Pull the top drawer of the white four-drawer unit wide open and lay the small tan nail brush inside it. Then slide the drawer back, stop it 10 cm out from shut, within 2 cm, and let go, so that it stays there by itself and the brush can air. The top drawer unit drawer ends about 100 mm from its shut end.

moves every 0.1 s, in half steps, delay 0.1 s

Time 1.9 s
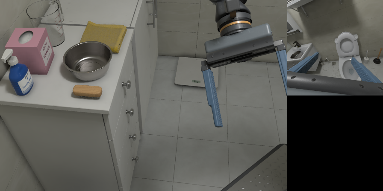C547 R547619343509547412409540513128e628526399

hold
R495506509500504500500
R486516523502508501497
R476530541504514501500
R466542558504520501490
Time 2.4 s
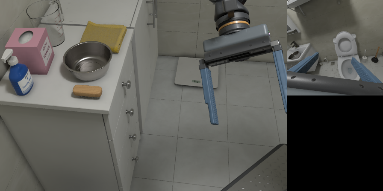C547 R544623348503549413410540519125e627526400

R460550571504524499500
R456554578506528500494
R457554581506530500500
R457556581506528500493
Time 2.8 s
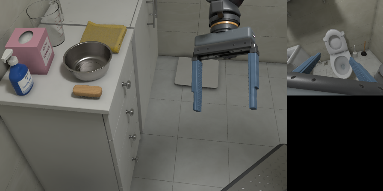C547 R535634365486551415416539538112e621528404

R454556582506528500500
R454556582506530500494
R456558583507530498500
R456556583507528498493
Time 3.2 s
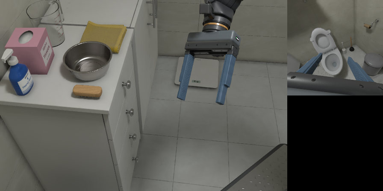C547 R525647383468555423427538557099e614531411

R456554583505528497500
R458556583505530497494
R458556583505530497500
R458554583505530497493
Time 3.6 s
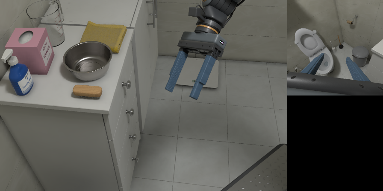C547 R515659402454558433442537572086e606535419

R458556583503528497500
R458556583503528497494
R458556585503530497500
R459554586502530494493
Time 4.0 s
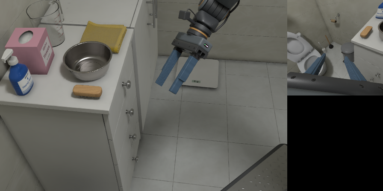C547 R506672421442560445460538583073e598542428

R459554586502530494500
R460554584501530496494
R460556584501530496500
R461556586501530496500
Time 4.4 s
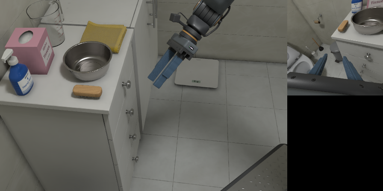C547 R497685439434563459480539590060e590550436

R461554586499530496500
R462554584499530496500
R464550579499530496500
R468546574499526497500
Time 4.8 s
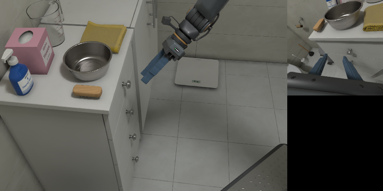C547 R489697458429565473502540592060e584560444

R474538559499520497500
R481526540501516498500
R489514522501510498500
R495504509500504500500
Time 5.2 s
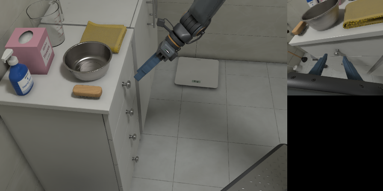C547 R485703468427566481513541590060e581566447

hold
hold
R489514496500500500497
R475530494500500500496
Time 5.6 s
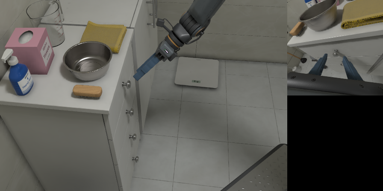C547 R484704468427566481514541590060e580567448

R461544491
R454546491
R461540491
R473524493502502501460
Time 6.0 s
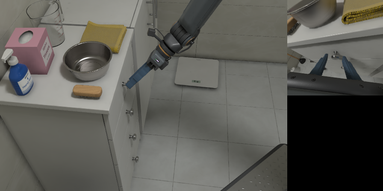C547 R475714466427566481514541590056e572576448

R484512497502502501460
R494504498500500500465
hold
R496504499
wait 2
R514504496
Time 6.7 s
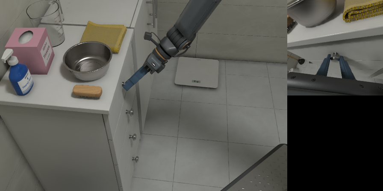C547 R474715466427566482514541590034e571578447

R534504492
R563504487
R585504484
R599504482
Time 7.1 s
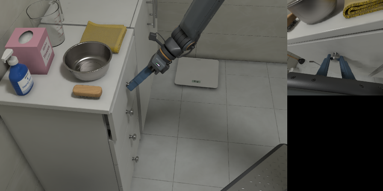C547 R482715464427566482514540590034e575573449

R602504483
R605504482
R602504483
R602504483
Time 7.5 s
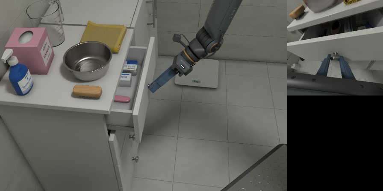C547 R504715461426565483514540591034e583567452

R604504483
R604506483
R602506485
R599506486
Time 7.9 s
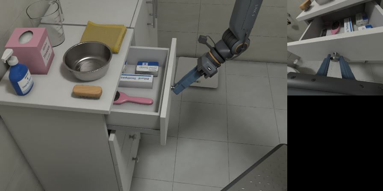C547 R526715457426565483514540591034e591564457

R597506487
R579504490
R563504493
R547504497
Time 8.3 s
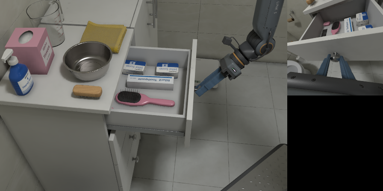C547 R544715454426565482514540591034e600563463

R539504498
R521504500
hold
hold
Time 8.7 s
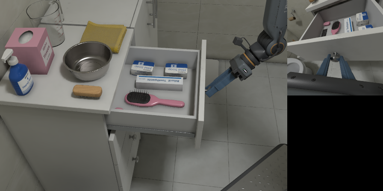C547 R550715453426565482514540590034e603563465

R503504505498500499522
hold
hold
hold
